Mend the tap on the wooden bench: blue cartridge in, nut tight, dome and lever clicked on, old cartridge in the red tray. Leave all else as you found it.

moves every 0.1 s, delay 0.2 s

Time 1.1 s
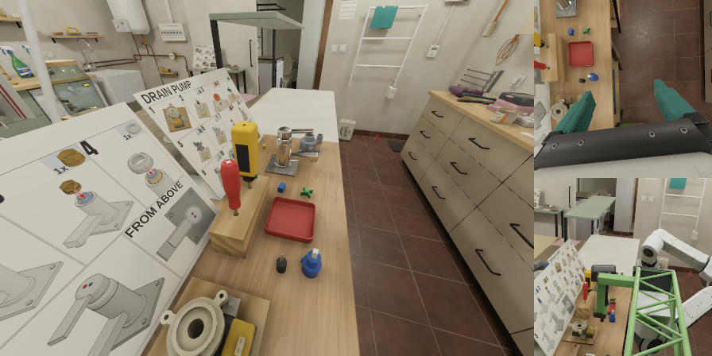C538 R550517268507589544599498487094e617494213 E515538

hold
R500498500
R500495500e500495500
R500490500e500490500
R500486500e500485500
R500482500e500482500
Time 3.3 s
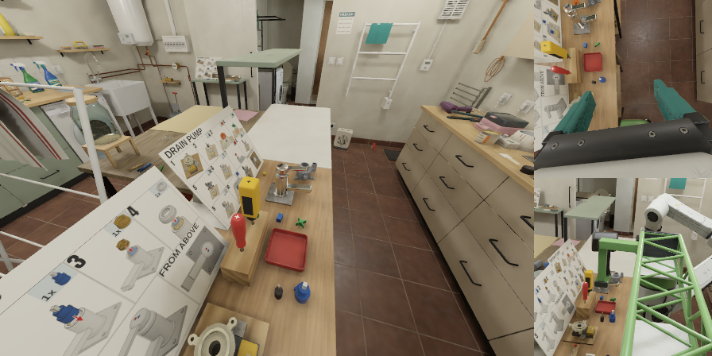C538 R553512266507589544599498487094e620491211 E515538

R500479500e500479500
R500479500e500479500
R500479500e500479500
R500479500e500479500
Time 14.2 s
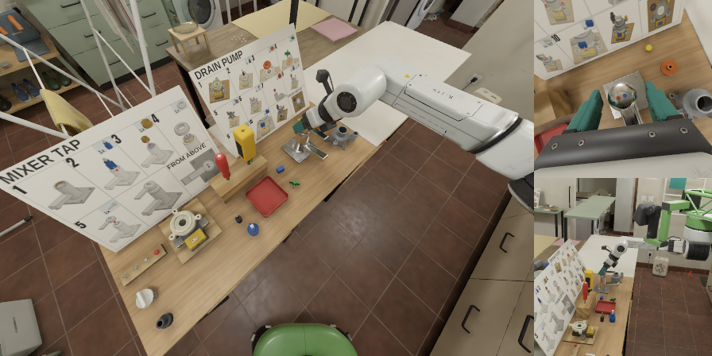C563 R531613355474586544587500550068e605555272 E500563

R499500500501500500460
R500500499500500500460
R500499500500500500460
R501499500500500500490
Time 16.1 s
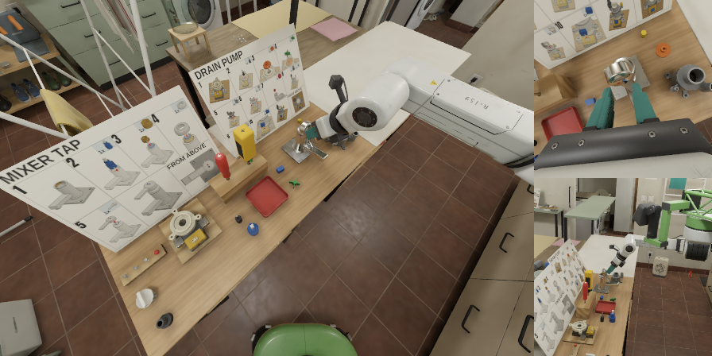C563 R537609340477585547590499544027e616554262 E500563

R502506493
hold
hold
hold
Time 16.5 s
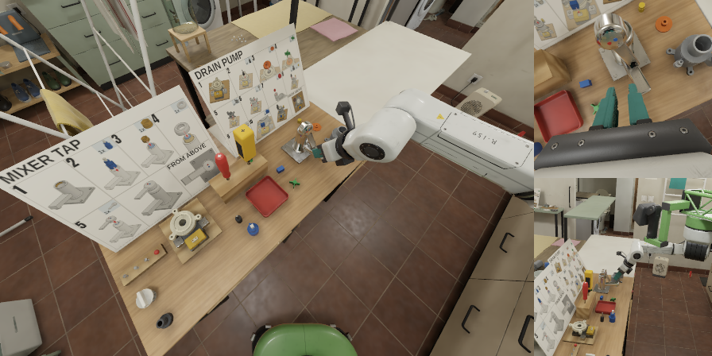C563 R540616330479586547591500542016e620558254 E500563

R499498503505499502540
R497497507510498504540
R496496508514498506540
R496496509516498506540
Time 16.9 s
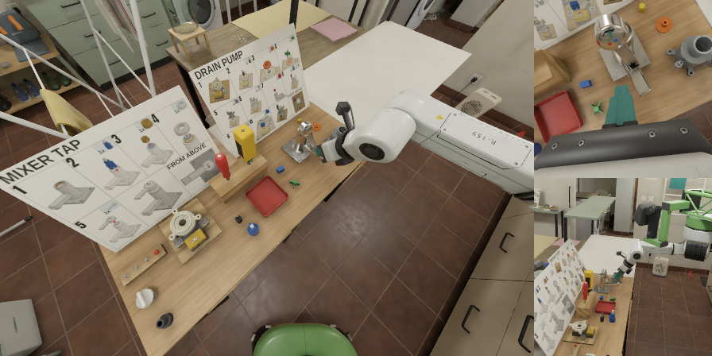C563 R540616331477584549591500542000e620559253 E500563

R496495510516498506540
R495494510516498507540
R495495510516497507540
R495495509517497507540
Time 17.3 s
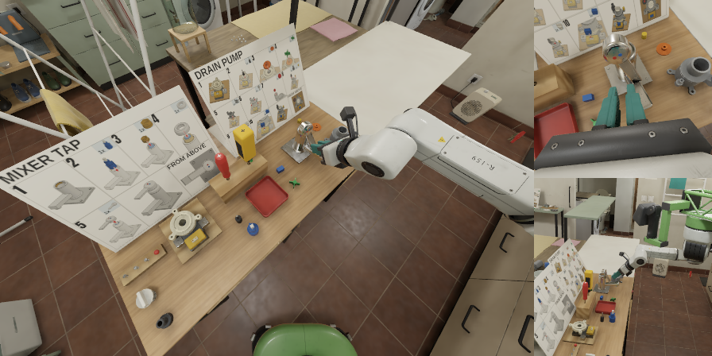C563 R538614335469570565589498545019e621567245 E500563

R496494509517498506500
R496494508516498506500
R496494508516497507500e489525480
R496494508516497507500e486527480
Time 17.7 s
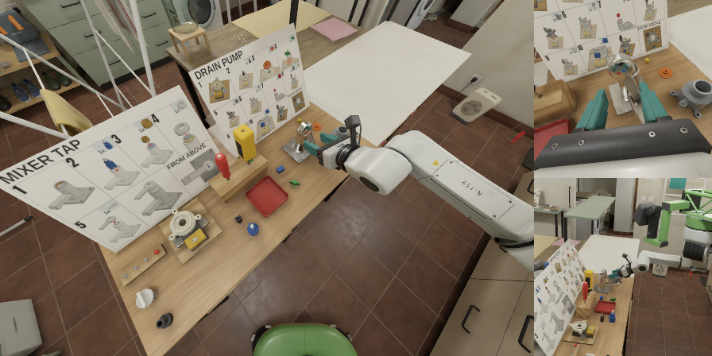C563 R536612339460548578588495548055e620576236 E500563

R497495506513498505500e487522485
R498496505510499504500e490514491
R499497503506500503500e495507495
R500499500502500501500
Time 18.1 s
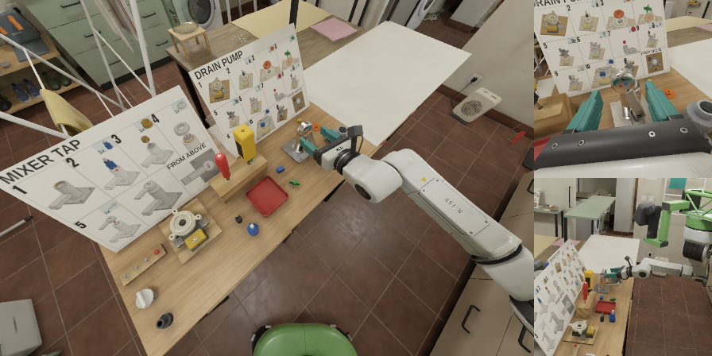C563 R534610342454527585586492550068e615586229 E500563

R500500499
R500500500
R499500501
R496501507e494505505
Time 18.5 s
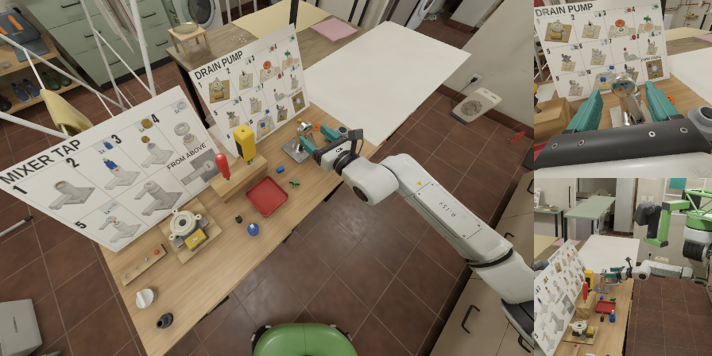C563 R534609343453521586587491549068e614588228 E500563

R493503512e489507509
R492504513e489507511
R493503512e491505510
R495502511e491505508
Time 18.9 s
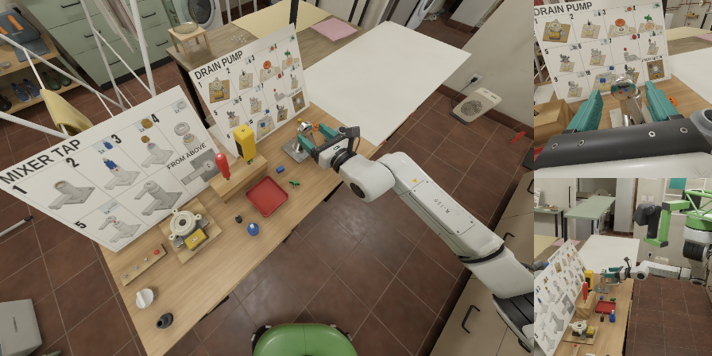C563 R533610346453521586587492549068e611589230 E500563

R495502509e492504506
Re496502504
hold
hold
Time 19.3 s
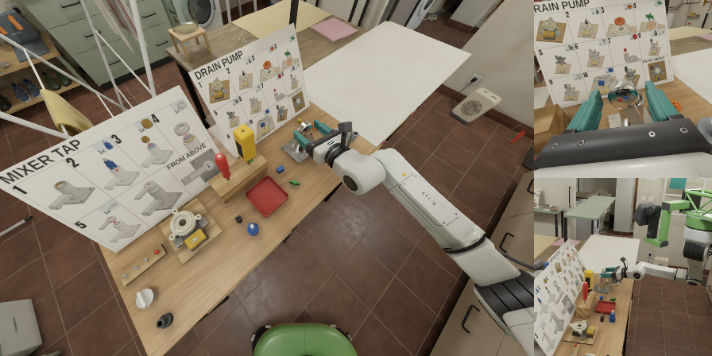C563 R530611350453521586586492549068e608591234 E500563

hold
R500500500500500500460
R500499500500500500460
R500499500500500500460
hold
R500500500
R500500500500500500460
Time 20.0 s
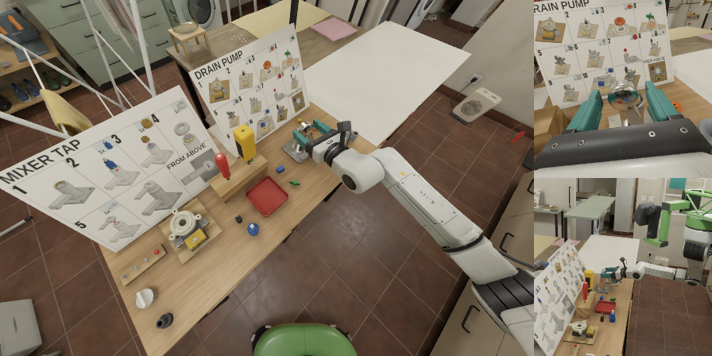C563 R530611351453521586587492549068e607591234 E500563

R500500500500500500460
R500500500500500500460
R500499499500500500490
R501497499500500500490
